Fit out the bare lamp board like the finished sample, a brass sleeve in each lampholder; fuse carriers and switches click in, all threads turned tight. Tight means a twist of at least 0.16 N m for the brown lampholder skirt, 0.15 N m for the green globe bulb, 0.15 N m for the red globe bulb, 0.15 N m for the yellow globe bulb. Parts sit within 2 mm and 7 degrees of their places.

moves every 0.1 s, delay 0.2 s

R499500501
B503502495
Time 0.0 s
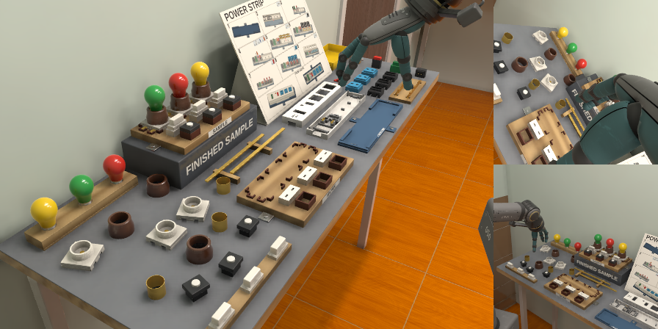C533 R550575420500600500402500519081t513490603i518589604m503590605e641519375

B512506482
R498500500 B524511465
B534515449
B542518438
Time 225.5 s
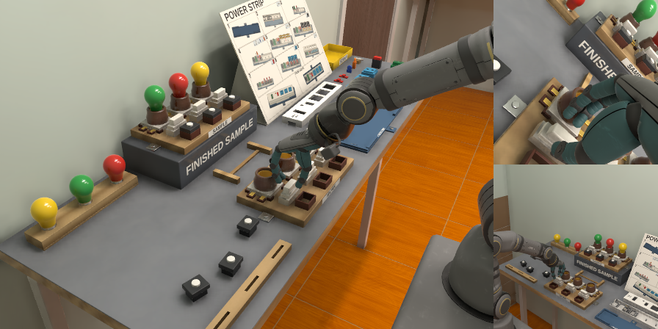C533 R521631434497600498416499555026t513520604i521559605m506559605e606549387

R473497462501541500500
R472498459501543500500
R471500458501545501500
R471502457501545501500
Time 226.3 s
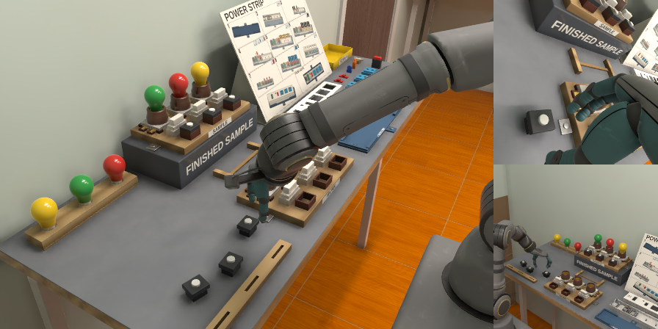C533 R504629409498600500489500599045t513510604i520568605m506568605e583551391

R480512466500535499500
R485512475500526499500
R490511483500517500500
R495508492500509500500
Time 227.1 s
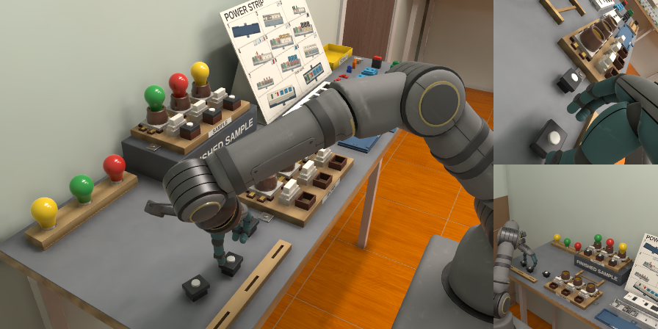C533 R494635391500600500548500588045t513510604i520568605m506568605e556567389

hold
R500501501
R500505501
R500509502499500500500
R500513502
R500515502t500505500i500496500m500497500
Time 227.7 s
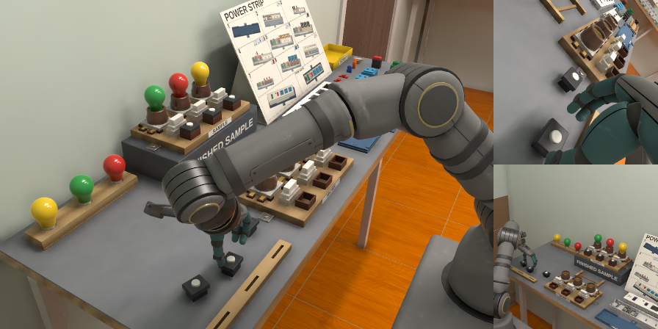C533 R493635391500600500548500588045t513510604i520568605m506568605e556568389

R500513501t500506500i500495500m500496500
R501510501i500495500m500496500
Rt500504500i500495500m500496500
Rt500504500i500495500m500496501
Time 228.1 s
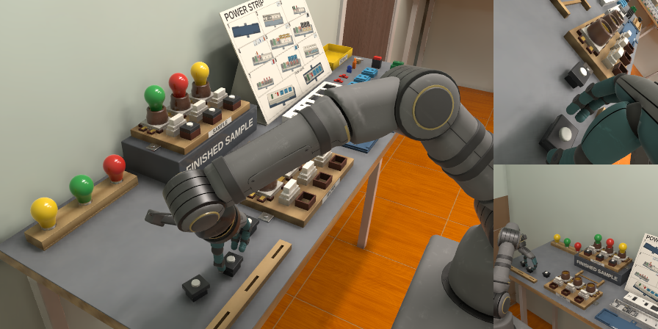C533 R493640391500600499548500588039t513514604i520565605m506566605e555569389

Rt500500501i500495500m500496501
Rt500498500i500501500m500496500
Rm500495500
Rt500503500i500498500m500499500
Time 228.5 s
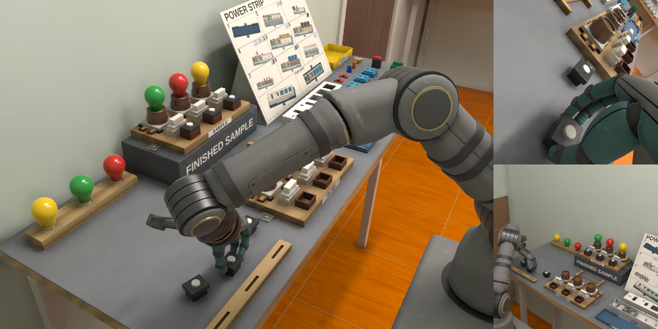C533 R494641392500600500548500588033t513516605i520561605m506562605e554569389

Rt501516497i499492498m499495498
Rt502527493i499487497m499490496
Rt503531490i498485496m499486495
hold
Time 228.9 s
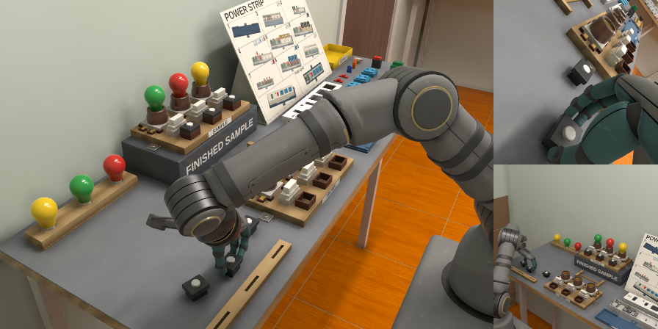C533 R494641391500600499548500588031t513516605i520560605m505560605e554569389

R500495501i498484496m500486495
R500489501
R504478506
R510469513500501500500
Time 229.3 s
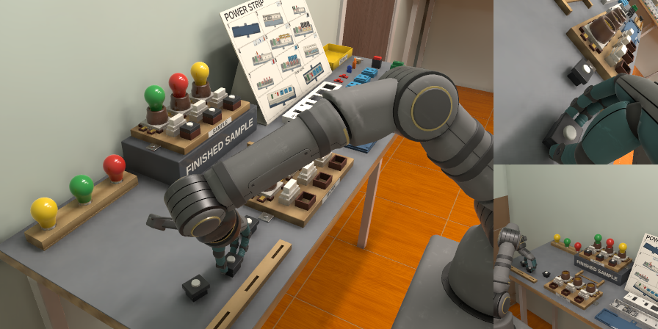C533 R494641391500600500548500588029t513518604i520559605m505559605e554569389

R520464525
R529465538
R537472548500501500500
R541479554
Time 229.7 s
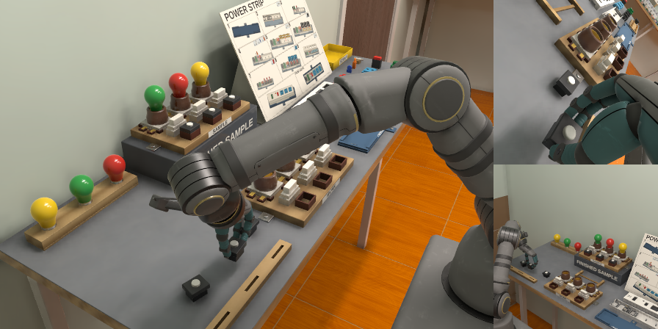C533 R496633395500600500548501588029t513517605i520559605m506559605e559565390

R544486556500502500500
R545490558
R545494558
R545497559500501499500
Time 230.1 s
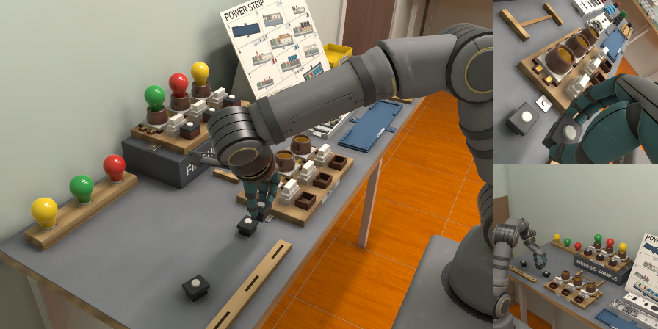C533 R508625410499600499549501587029t513517605i520559605m506559605e573556393

R545500558500502499500
R545502558
R545504558
R545506558500501500500
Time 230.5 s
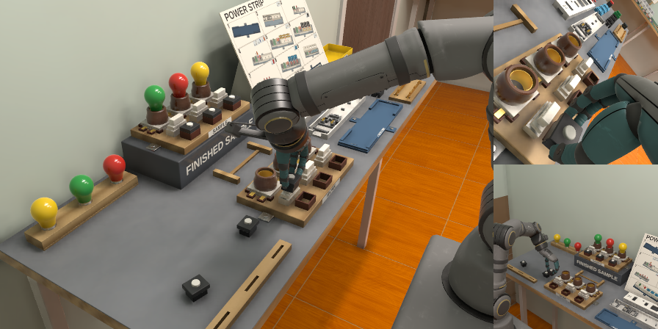C533 R522624429500600499550501586029t513517605i520559605m506559605e585551393

R544508558
R543510556500502500500
R539510551
R534512544
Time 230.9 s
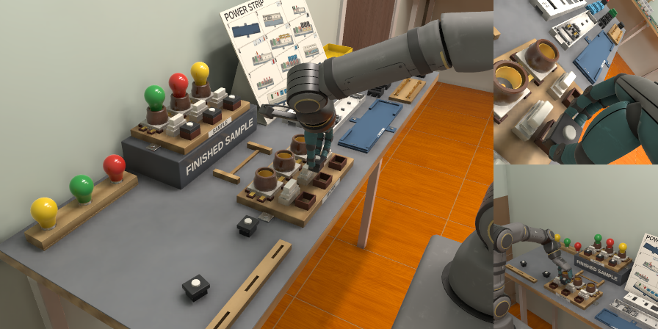C533 R535625445500600499551501586029t513517605i520559605m506559605e591550393

R525511533
R517511522
R509508512
hold
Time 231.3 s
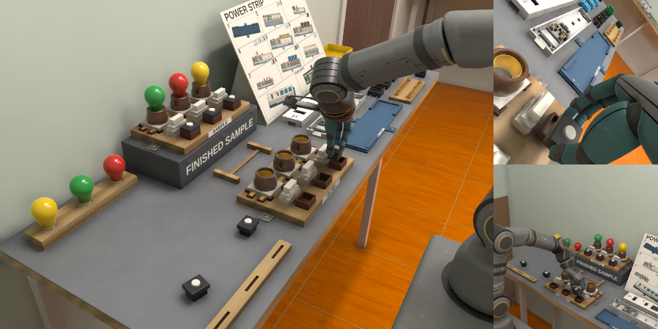C533 R548629462500600499553501585029t513517605i520559605m506559605e593550395

hold
hold
R500500500
hold
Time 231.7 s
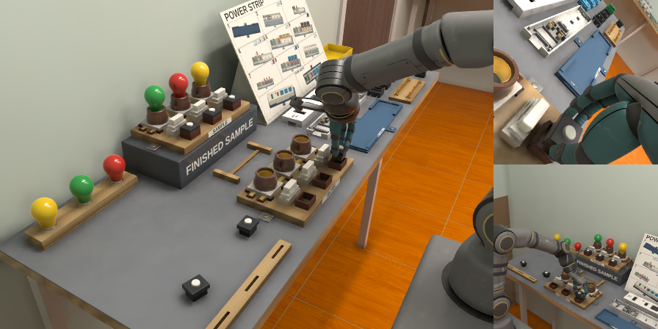C533 R550631465500600499553501585029t513517605i520559605m506559605e592550396

hold
R499500500500501501500
R499502500
R499504500501501501500
R500506500
R500507500
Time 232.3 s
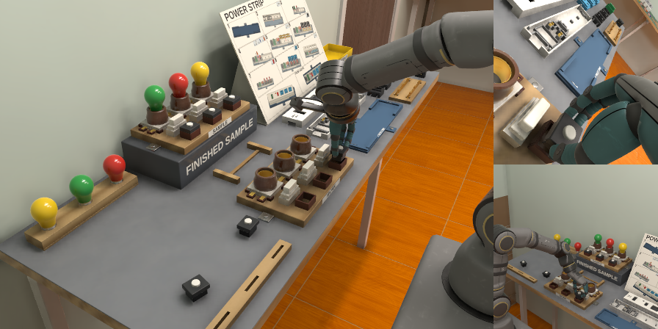C533 R550632465499600499553501585029t513517605i520559605m506559605e592550396

R500507500
R500505500
hold
hold
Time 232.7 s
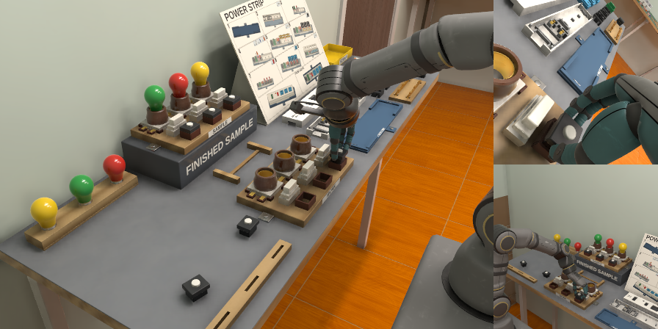C533 R550634465499600500554501584029t513518605i520559605m506559605e592550396

R500507500
R500511500
R500514500
R500514500
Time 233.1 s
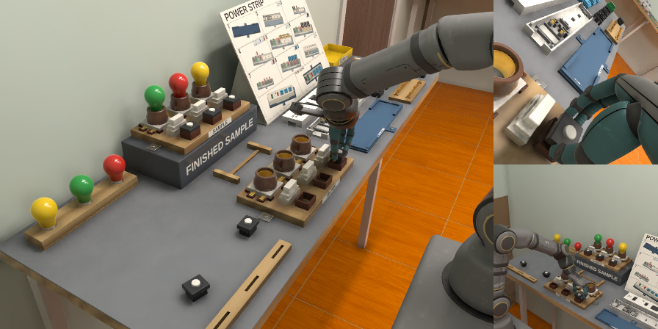C533 R550634465499600500553501585029t513518605i520559605m506559605e591550396

R500514500
R500514500
hold
R500509500
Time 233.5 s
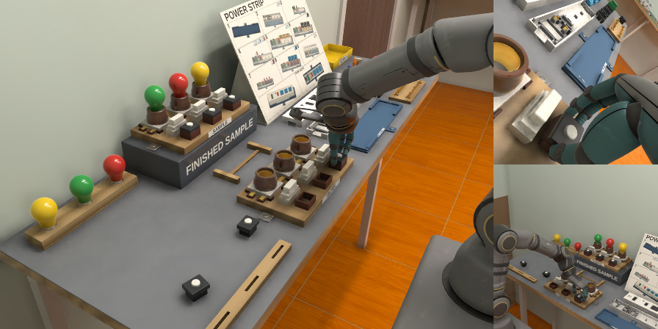C533 R550637465498600500553500585029t513518605i520559605m506559605e590550397

R500504500
R500499500
R500498500
hold
hold
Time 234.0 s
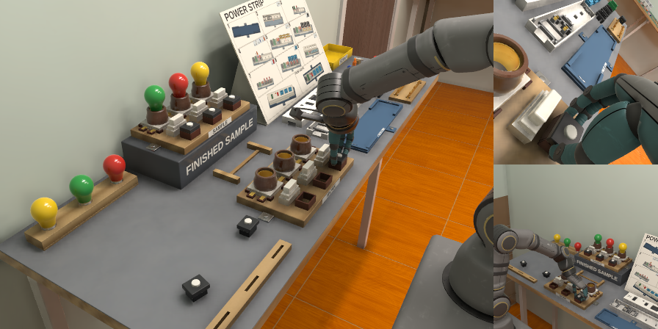C533 R550637465498600500553500585029t513517605i520559605m506559605e591550397

hold
Rt502523493i499488497m499489496
Rt500508499i500496499m500496499
Rt500499500i500501500m500501500
Rt500499500m500501500
Rt500499500i499502500m500502500
Rt500498500i500502500m500502500
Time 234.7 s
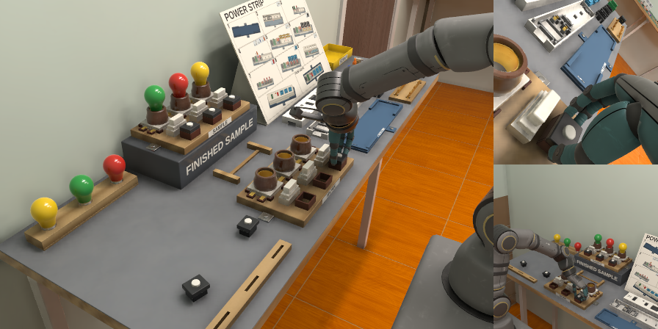C533 R550636465499600500554501584032t513516605i521560606m506560605e591550397

Rt500495500i500505500m500505500
Ri500505500m500506500
Rt500498500m500503500
hold
hold
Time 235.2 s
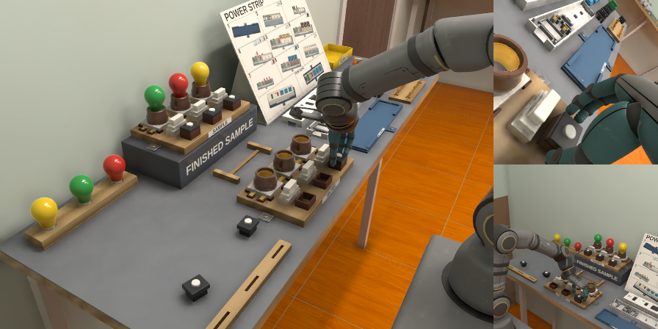C533 R550636465499600500553501584042t513511605i520566606m506566605e591550397

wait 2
Rm499500500
R500498501
R500493501
R499488500t500499500i500501500m500502500
R495483495500495500500
R490481488500489500500i500501500
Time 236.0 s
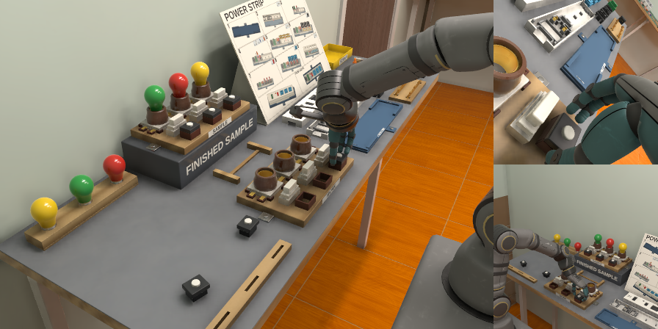C533 R550635465499600500553501585043t513511605i520567606m505566605e591550397

R481483477500478500500
R473486467500468500500
R466490459500460500500
R462493454500456500500
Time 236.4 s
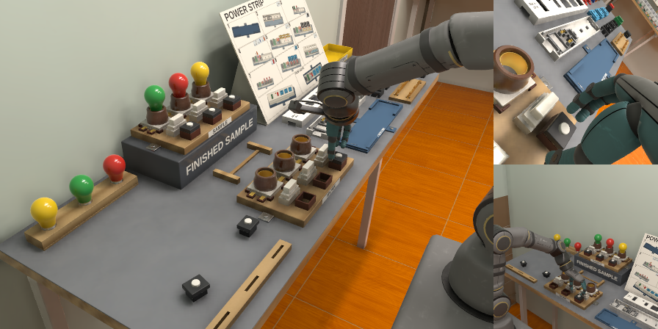C533 R546630460499600500541501591045t513511605i520568606m505568605e594549393

R461495452500455500500
R461497451499454500500
R461499452499454500500
R460500452500454500500
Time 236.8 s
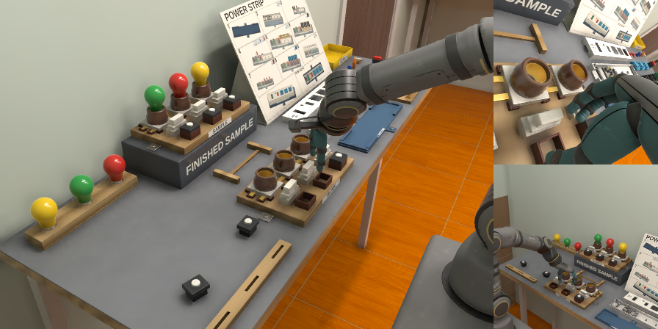C533 R536628448499600500501500600045t513511605i520568606m505568605e601548386

R460501452500454500500
R460501452500454500500
R460502452499454500500
R460502452499454501500
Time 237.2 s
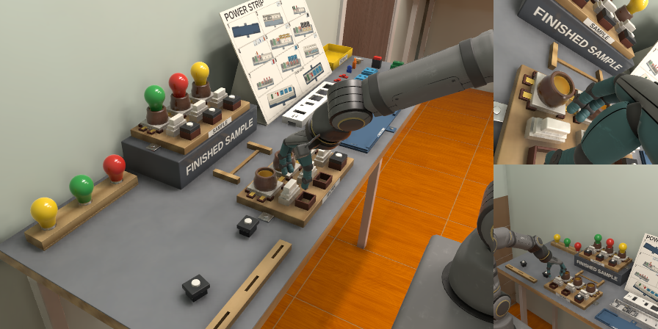C533 R522627430500600500446501584045t513511605i520568606m505568605e605549384

R460503452499453501500
R460504452500453501500
R460504452500454501500
R460505452500454501500
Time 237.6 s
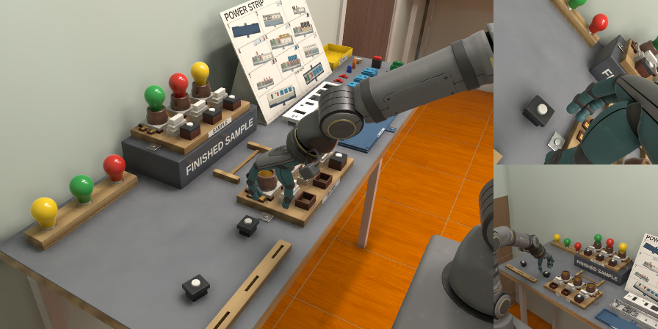C533 R509628414501600499412501547045t513511605i520568606m505568605e603549386

R460505452499454501500
R459506452499454501500
R459507452499454501500
R460508453499455501500
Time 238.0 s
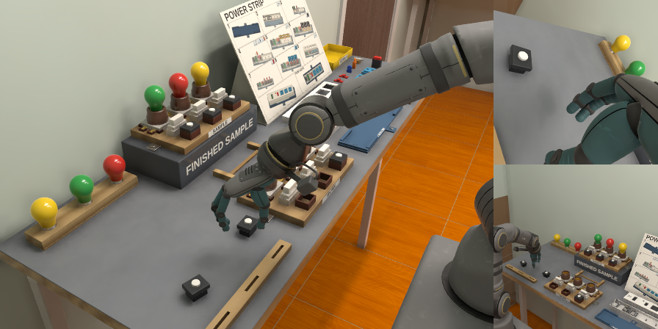C533 R497630399501600500400501498045t513511605i520568606m505568605e594549389

R465509458499459501500
R470509464498465501500
R478508474498474501500
R485508483498483501500
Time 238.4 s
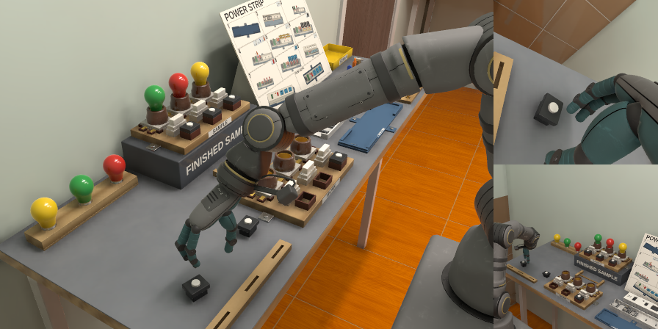C533 R485633384501600501412501452045t513511605i520568606m505568605e579553390

R492505491499491501500
R497503496
hold
hold
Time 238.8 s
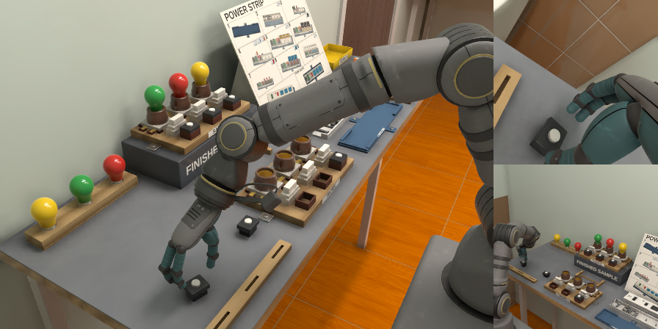C533 R480635378500600500423500436045t513511605i520568606m505568605e570557392

hold
R501504501500499500500
R501509501
R501513500
R501515500t500503500i500497500m500497500
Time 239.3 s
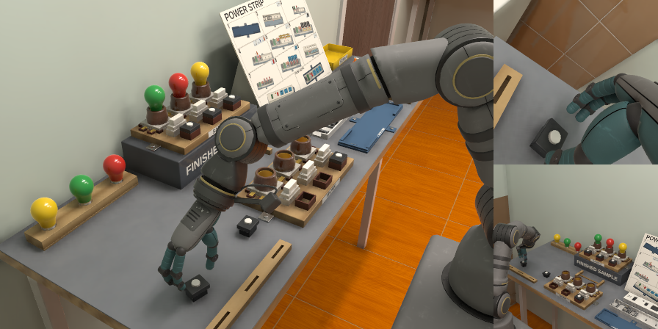C533 R480636378500600500424500435045t513511605i520568606m505568605e570557392

R500513500t500505500i500495500m500495500
R500510501t500505500i500495500m500495500
Rt500505500i500494500m500495500
Rt500505500i500494500m500495500
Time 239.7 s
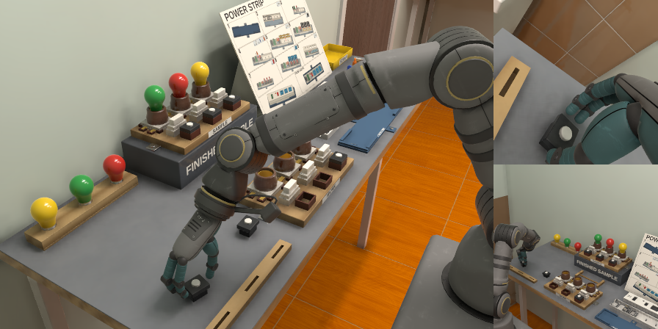C533 R480640378500600500424500435038t513514605i520564606m505565605e568558393

Rt500505500i500494500m500495500
Rt500501500i500498500m500499500
Rt501512497i499494498m500495498
Rt502524493i498489497m500490496
